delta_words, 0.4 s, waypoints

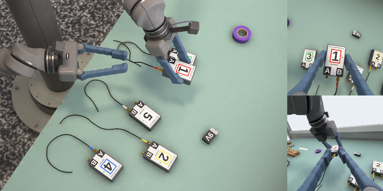R -52 875 522, 100 9 4, 4 0 -100, 20. L 108 943 539, 41 89 -18, -36 -2 -93, 53. Camera 1081, 0 90 44, 100 -1 0

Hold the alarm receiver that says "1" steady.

R right 39 down 3 away 2 L left 3 up 33 away 6 tipaway 1 ccw 21 tipleft 1 close 10
